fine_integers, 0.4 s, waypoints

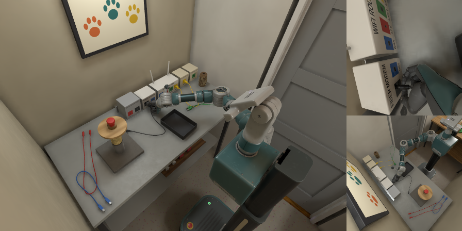R 761 -78 41, 85 43 -31, -7 -49 -87, 0, tips 15 36 106, 23 56 109, 6 45 62, -10 43 56, -22 42 51. Base. Camera -37 488 961, 48 -49 -73, -70 -71 2
76121,-7787,4106,-19017,6829,-10114,0,1476,3589,10587,2334,5638,10891,627,4470,6243,-999,4289,5575,-2175,4153,5076,0,0,0

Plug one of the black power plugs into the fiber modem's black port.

77073,-7985,4338,-18995,6835,-10151,0,1878,4640,10092,2041,4554,10270,628,4451,6256,-1014,4310,5572,-2137,4152,5076,-8,-4,-5
